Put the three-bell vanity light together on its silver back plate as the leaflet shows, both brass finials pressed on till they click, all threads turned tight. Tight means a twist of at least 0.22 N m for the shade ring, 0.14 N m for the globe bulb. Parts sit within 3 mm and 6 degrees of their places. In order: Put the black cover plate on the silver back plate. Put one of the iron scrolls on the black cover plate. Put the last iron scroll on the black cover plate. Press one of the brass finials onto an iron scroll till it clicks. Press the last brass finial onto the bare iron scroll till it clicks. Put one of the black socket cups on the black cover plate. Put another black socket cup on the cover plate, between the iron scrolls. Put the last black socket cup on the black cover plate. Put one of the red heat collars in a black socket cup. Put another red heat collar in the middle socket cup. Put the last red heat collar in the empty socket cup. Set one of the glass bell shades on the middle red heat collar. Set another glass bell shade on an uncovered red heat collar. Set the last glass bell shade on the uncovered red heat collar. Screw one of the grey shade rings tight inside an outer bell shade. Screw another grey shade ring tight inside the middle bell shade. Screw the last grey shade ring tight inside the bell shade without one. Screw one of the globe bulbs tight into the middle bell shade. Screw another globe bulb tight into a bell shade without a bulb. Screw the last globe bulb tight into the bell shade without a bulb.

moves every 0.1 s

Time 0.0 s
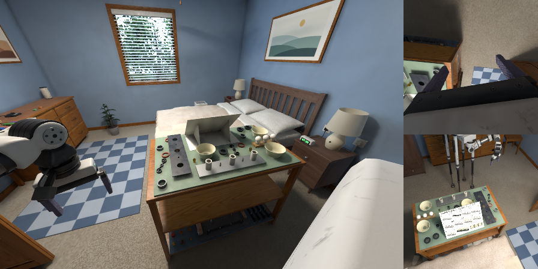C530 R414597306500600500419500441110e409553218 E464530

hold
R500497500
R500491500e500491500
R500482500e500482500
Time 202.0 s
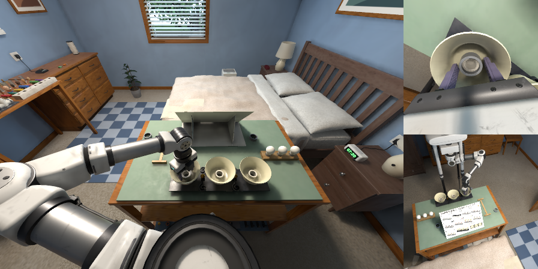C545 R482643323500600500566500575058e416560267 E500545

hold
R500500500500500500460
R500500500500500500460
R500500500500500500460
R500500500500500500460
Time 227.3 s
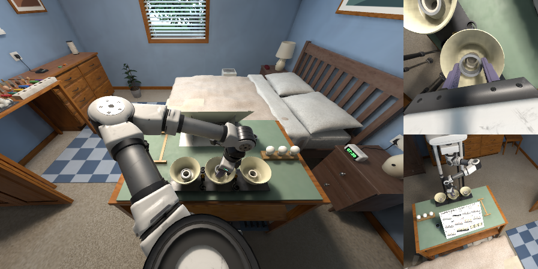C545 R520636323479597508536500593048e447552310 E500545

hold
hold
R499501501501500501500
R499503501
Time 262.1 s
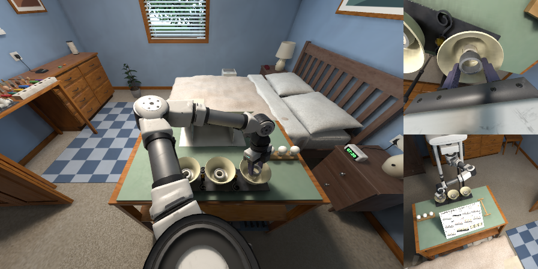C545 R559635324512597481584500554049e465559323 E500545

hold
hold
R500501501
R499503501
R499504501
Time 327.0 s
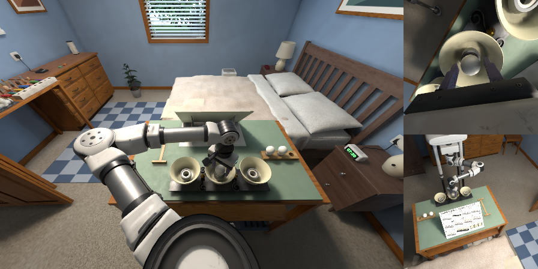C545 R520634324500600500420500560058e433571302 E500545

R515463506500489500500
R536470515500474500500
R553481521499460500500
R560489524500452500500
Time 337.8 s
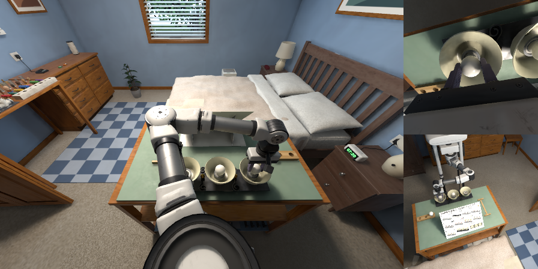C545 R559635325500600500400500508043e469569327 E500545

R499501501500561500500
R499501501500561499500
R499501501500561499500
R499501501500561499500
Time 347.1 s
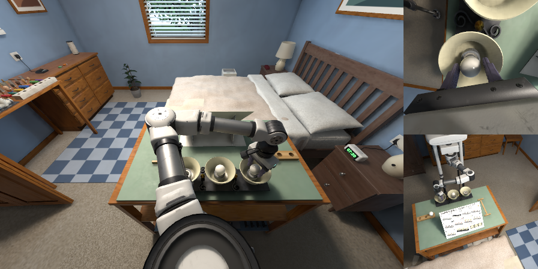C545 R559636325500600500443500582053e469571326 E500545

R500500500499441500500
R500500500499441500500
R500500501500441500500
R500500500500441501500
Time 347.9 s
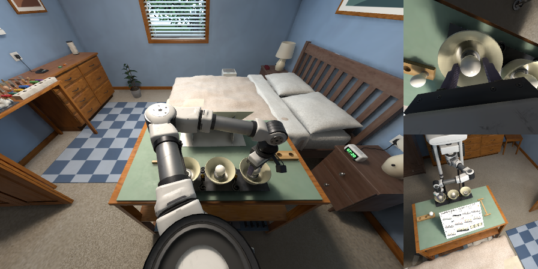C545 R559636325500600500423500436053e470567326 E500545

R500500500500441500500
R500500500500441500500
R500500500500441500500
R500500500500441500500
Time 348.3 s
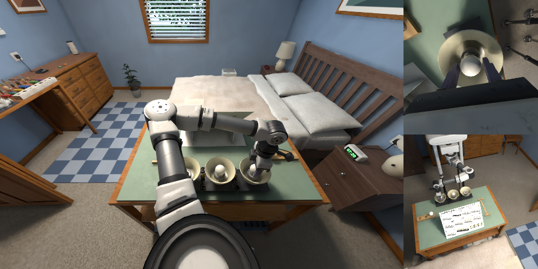C545 R559636325500600500485500401053e470564326 E500545

R500500500500441500500
R500500500500441500500
R500500500500441500500
R500500500500441500500
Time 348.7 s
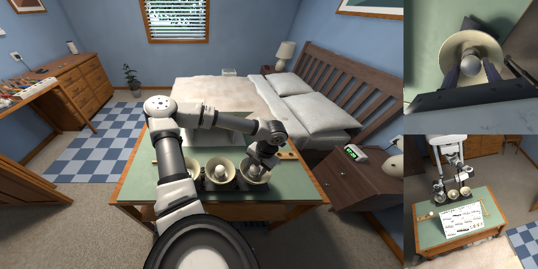C545 R559636325500600500571500429053e471560325 E500545

R500500500500441500500
R500500500500441500500
R500500500500446500500
R500500500500466500500
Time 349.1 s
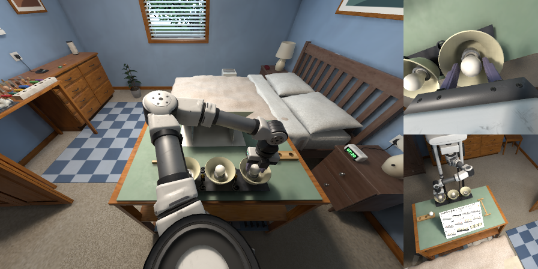C545 R559636325500600500600500499053e471556325 E500545

hold
hold
R500500500500500500493
hold
hold
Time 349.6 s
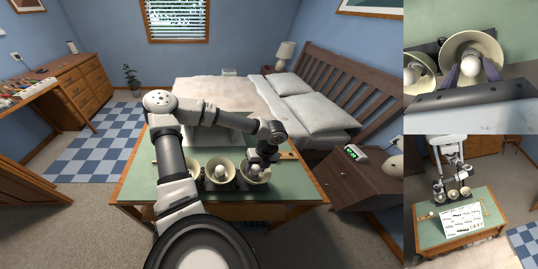C545 R559636325500600500600500504050e472556325 E500545

hold
R500500500500500500493
hold
hold
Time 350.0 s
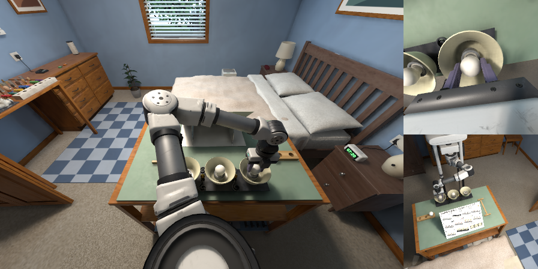C545 R559636325500600500600500504044e472556325 E500545

R499500500500515500500
R499500500500537500493e498509501
R499500500500553500504
R499500500500558500500
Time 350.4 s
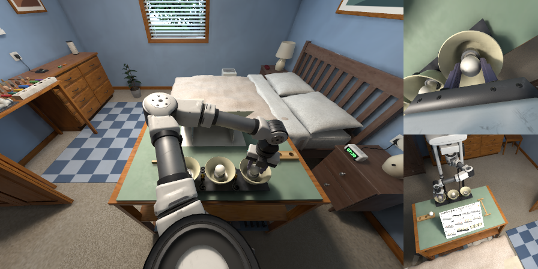C545 R559635325500600500588500453043e471558325 E500545

R499500500500560500500
R499500500500560500500
R499500500500559500500
R499500500500559500500
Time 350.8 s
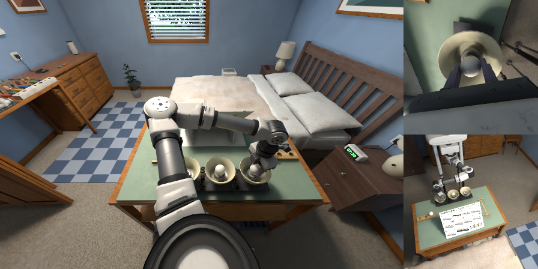C545 R559636325500600500525500403044e470561326 E500545

R499500500500560500500
R499500500500560500500
R499500500500559500500
R499500500500559500500
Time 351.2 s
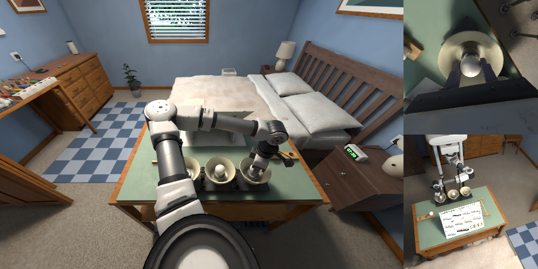C545 R559636325500600500445500416044e470564326 E500545

R499500501500560500500
R499500501500560500500
R499500501500559500500
R499500501500559500500
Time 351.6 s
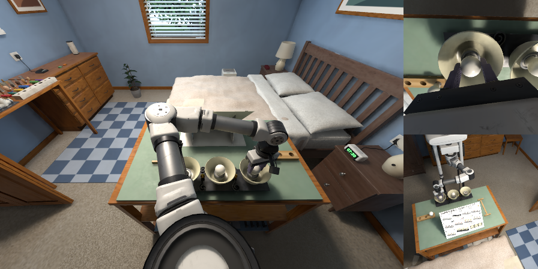C545 R559636325500600500401500484044e470567326 E500545

R499500501500559500500
R499500501500560500500
R499500501500560500500
R499500500500559500500
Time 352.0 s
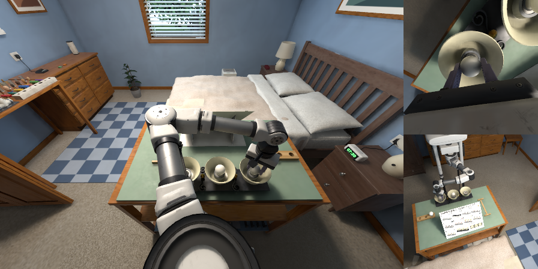C545 R559636325500600500422500562044e469569327 E500545

R499500500499559500500e499509501
R499500500499559500500
R499500500500545500500
R500500500500523499500
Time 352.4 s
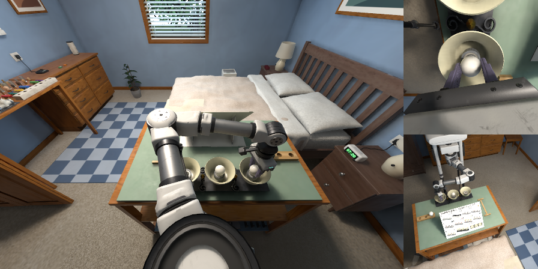C545 R559637325500600500479500598044e469572327 E500545

hold
hold
R499500500499500500510
R499500500499500500509
hold
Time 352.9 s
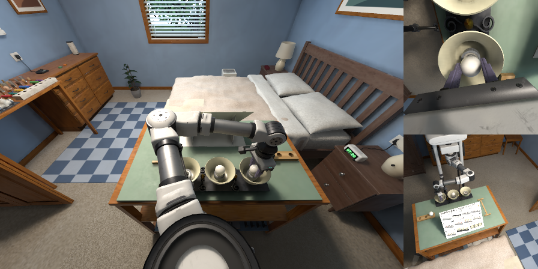C545 R559637325500600500481500598044e469572327 E500545

hold
R501500500500500500500
R501500500500486500500
R500500500500464500500
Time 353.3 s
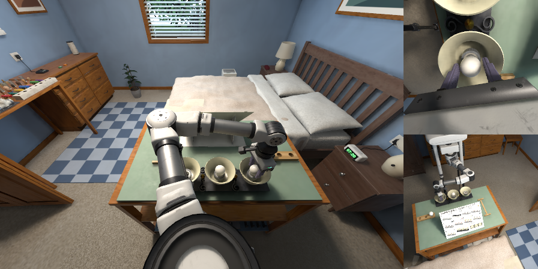C545 R559637325500600500475500597053e469572327 E500545

R500500500500448500500
R500500500500442500500
R500500500500441500500
R500500500500441500500
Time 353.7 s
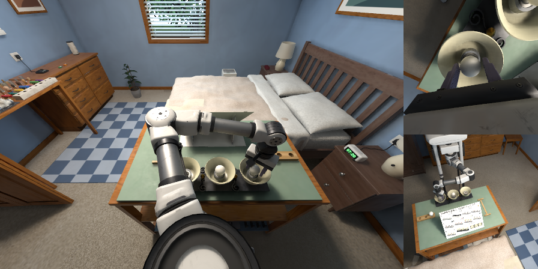C545 R559637325501600500421500561053e469570326 E500545

R500500500500442500500
R500499500499442500500
R500499500499441500500
R500500500500441500500
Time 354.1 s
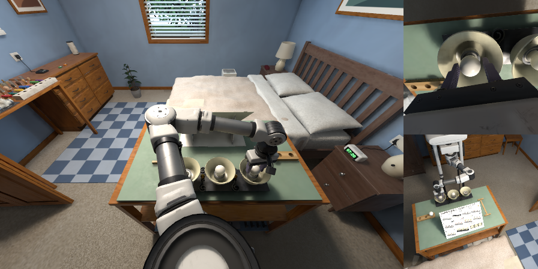C545 R559637325500600500404500473053e469568326 E500545

R500500500500441501500
R500500500500442501500e501497500
R500500500500442500500
R500500500500441500500
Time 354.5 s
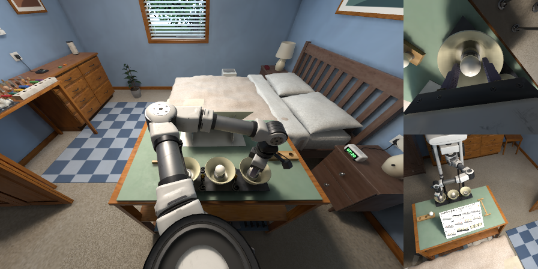C545 R559636325500600500454500411053e470566326 E500545

R500500500500441500500
R500500500500441500500
R500500500500442500500
R500500500500442500500
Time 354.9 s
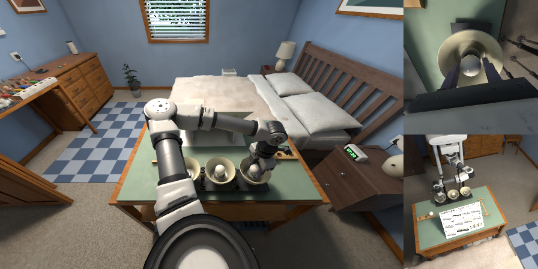C545 R558636325500600500535500406053e470562326 E500545

R500500500500441500500
R500500500500441500500
R500500500500441500500
R500500500500442500500e502495499
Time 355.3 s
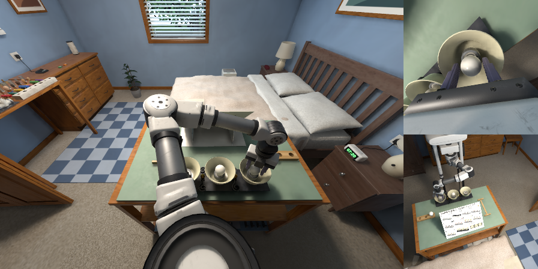C545 R559636325500600500592500462053e471559325 E500545

R500500500500456500500
R500500500500478500500
hold
hold
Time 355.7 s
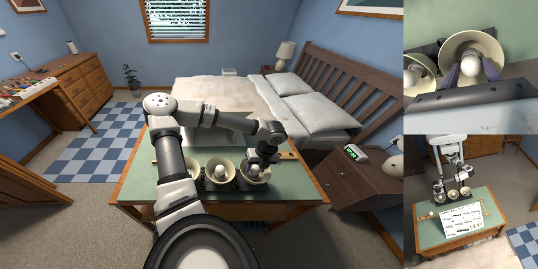C545 R559636325500600500600500501053e471558325 E500545

R500500500500500500493
hold
hold
hold
R500500500500500500493
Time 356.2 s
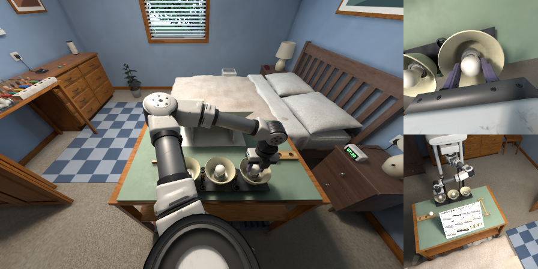C545 R559636325500600500600500501043e471558325 E500545

hold
R499500500500500500493
R499500500500514500500
R499500500500536500500
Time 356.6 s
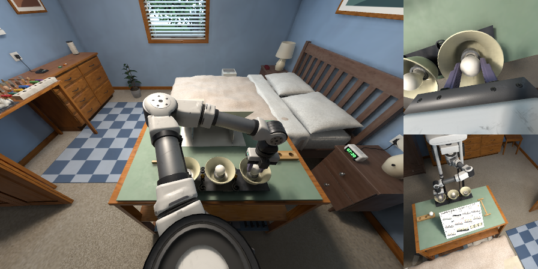C545 R559636325500600500599500488042e471558325 E500545

R499500500500552500500
R499500500500558500500
R499500500500558500500
R499500500500558500500
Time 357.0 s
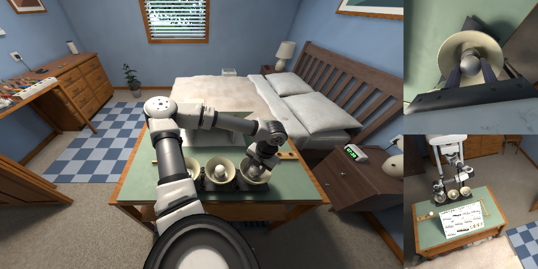C545 R559636325500600500561500421042e471561326 E500545

R499500500500558500500
R499500500500559500500
R499500500500559500500
R499500500500558500500
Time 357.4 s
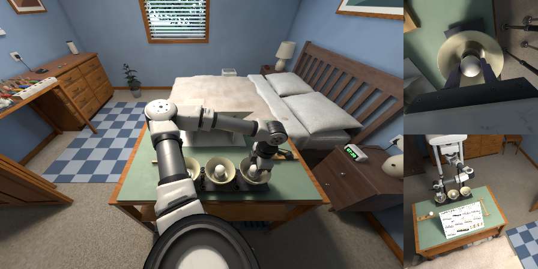C545 R559637325500600500494500400042e470564326 E500545

R499500500500558500500
R499500500500558499500
R499500500500558499500
R499500500500558500500
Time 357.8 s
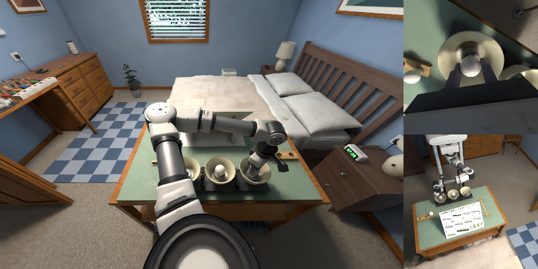C545 R559637325500600500418500443042e469566326 E500545

R499500500500559500500
R499500500500559500500
R499500500500558500500
R499500500500558500500
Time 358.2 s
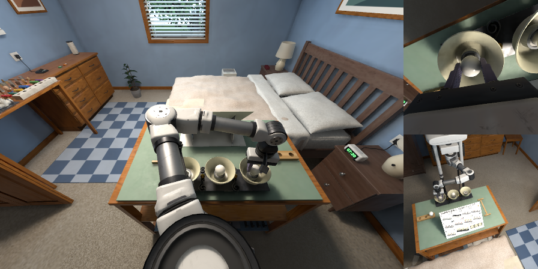C545 R559637325500600500402500521042e469568326 E500545

R499500500500551499500e498509500
R499500500500541499500
R499500500500530499500
R499500500500523500500
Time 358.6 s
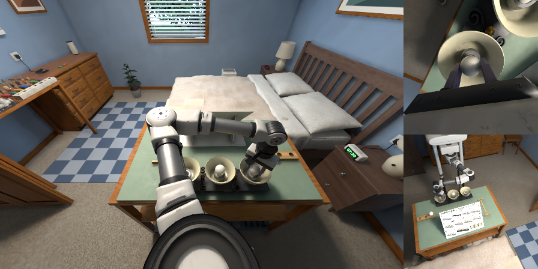C545 R559637325500600500426500568042e469570327 E500545

R499500500500518500500
R499500500500515500500
R499500500500511500500
hold
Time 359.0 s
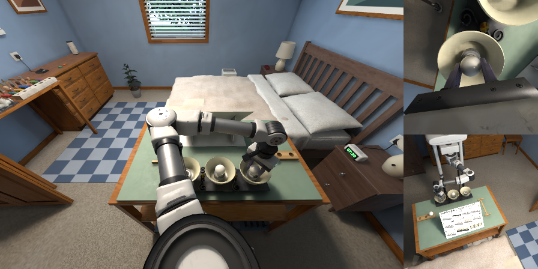C545 R559637325500600500439500580042e469571327 E500545

hold
R499500500500501500515
hold
hold
hold
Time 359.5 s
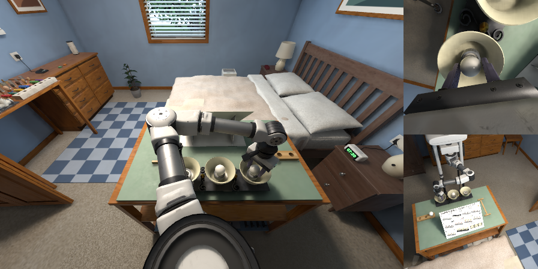C545 R559637325500600500440500580056e469571327 E500545

hold
hold
hold
R500488500
R501469500
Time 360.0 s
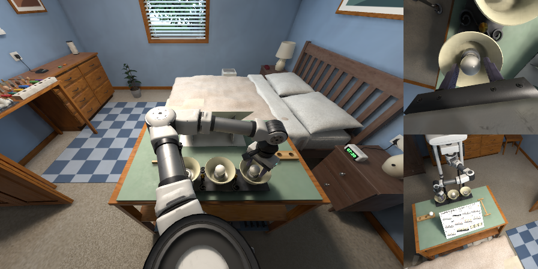C545 R559634325500600500440500580057e469570326 E500545

R510463510500487500500
R525473526500466500500
R535486536500451500500
R535494537500446500500
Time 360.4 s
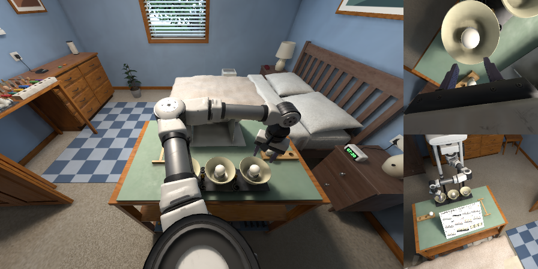C545 R568624335500600500410500543057e477563328 E500545

R532498533500445500500
R531500532500445500500
R531502532500445500500
R531504532501445500500
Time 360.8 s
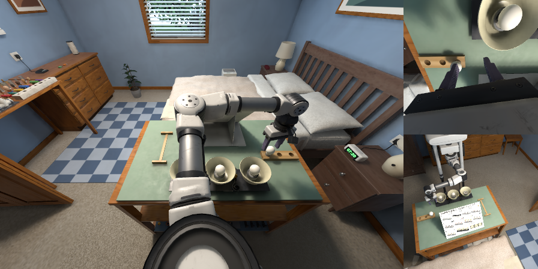C545 R581624348500600499405500468057e491561330 E500545

R531508532501445500500
R532514533501445500500
R527522529500453500500
R519528520501464500500
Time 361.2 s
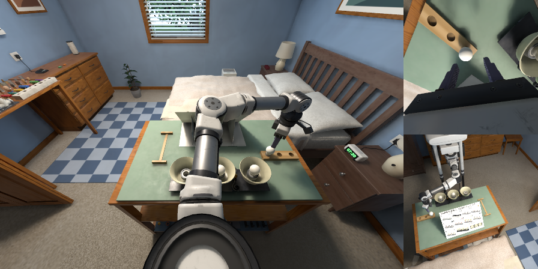C545 R592630361500600499449499414057e507563331 E500545

R510524511501478500500
R503513504
hold
R500501500
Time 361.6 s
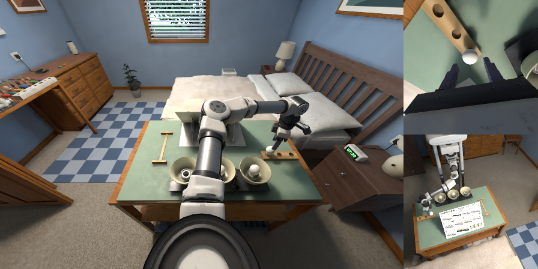C545 R594635362500600500461500408057e510566332 E500545

hold
R500504501
R499509501
R499516502
R499521501
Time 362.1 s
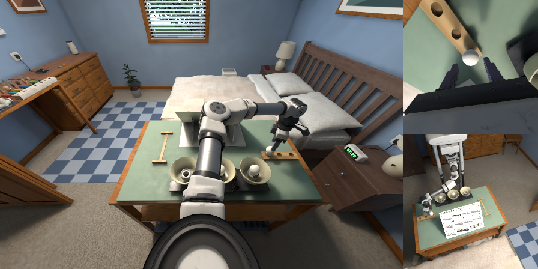C545 R594638363500600500460500408057e510568332 E500545

R500524500
R501524499
R500520500
R500513500
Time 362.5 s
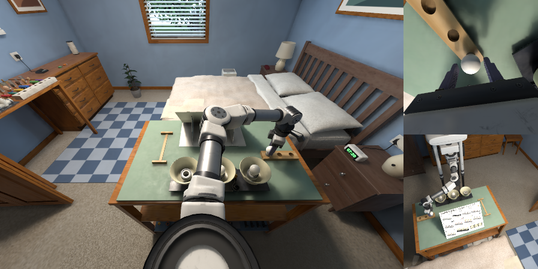C545 R594648363500600500460500408057e511573332 E500545

R500506500500499499500
hold
R500500500500500500500
hold
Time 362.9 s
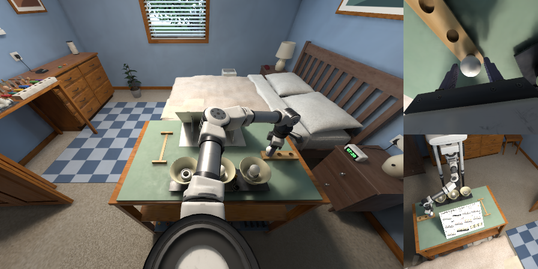C545 R594649363500600500461500408057e511574332 E500545

R500500500500500500493
hold
hold
R500500500500500500493
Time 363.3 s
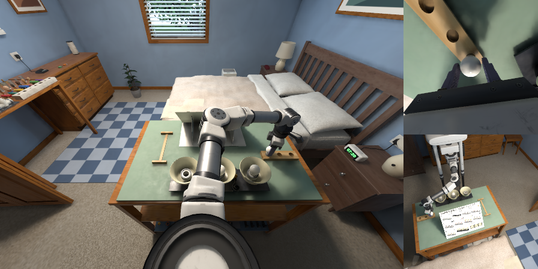C545 R594649363500600500461500408050e511574332 E500545

R500500500500500500493
R500500500500500500493
hold
R500500500500500500493
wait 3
R500489500
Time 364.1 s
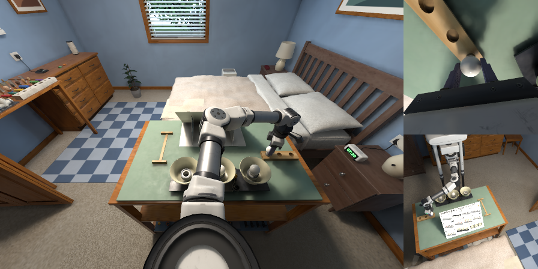C545 R594649363500600500461500408043e511574332 E500545

R500472500500498500500
R496454499500489500500
R490445497500476500500
R478444493500464500500
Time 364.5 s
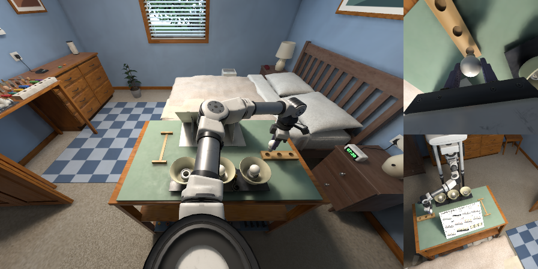C545 R592633362501600501476501403043e508565331 E500545

R466450489499458501500
R455460486499455500500
R449470484499452500500
R446480482499450501500e446484488
